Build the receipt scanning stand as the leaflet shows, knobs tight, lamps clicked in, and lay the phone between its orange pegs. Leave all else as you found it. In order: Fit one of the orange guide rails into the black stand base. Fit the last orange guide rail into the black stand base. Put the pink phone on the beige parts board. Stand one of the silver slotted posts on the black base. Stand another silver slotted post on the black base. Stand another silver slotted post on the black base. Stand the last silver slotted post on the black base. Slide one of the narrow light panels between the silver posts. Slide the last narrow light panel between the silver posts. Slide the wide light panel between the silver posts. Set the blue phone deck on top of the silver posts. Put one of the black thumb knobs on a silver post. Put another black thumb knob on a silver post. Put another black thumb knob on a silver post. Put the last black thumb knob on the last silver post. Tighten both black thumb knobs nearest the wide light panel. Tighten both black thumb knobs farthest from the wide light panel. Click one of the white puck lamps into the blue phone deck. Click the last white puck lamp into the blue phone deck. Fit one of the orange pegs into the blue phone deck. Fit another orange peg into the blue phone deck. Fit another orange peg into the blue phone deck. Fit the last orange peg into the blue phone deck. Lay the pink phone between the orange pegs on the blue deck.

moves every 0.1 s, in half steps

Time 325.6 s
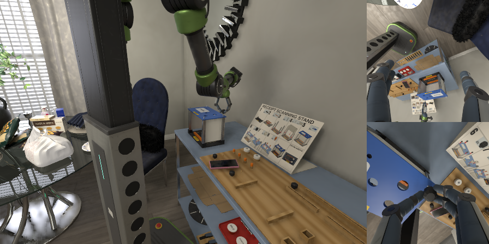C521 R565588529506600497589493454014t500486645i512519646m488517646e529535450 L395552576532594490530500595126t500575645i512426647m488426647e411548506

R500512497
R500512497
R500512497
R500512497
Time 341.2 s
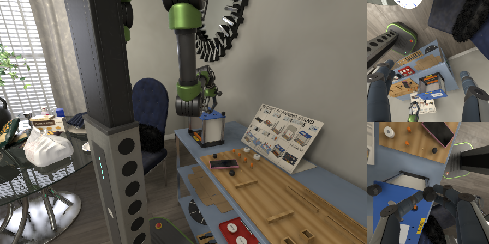C521 R538582512496600495424493435016t500484644i512518646m488517645e505549422 L395552576532594490530500595126t500575645i512426647m488426647e411548506

R448478555501468501500
R466500534501478501500t500516494i500483494m500486495
R482514516t500514495i500485494m500488495
R492518506
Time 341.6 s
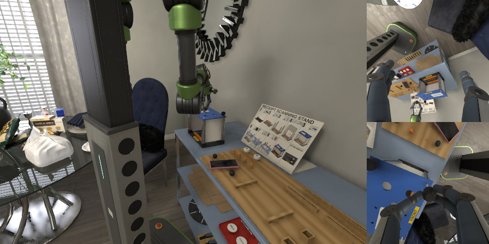C521 R533582518496600494433493426017t500483645i512518646m488517645e505548427 L395552576532594490530500595126t500575645i512426647m488426647e412548506

R497514500501498501500
R499510499
R500506497
hold
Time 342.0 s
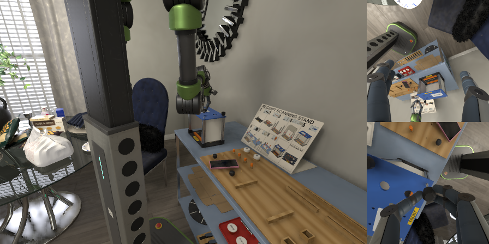C521 R533583519495600495433493426017t500483645i512518646m488517645e505549427 L395552576532594490530500595126t500575645i512426647m488426647e412548506

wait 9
R501498496
hold
hold
R500508497501500496500
R499518499503500494500
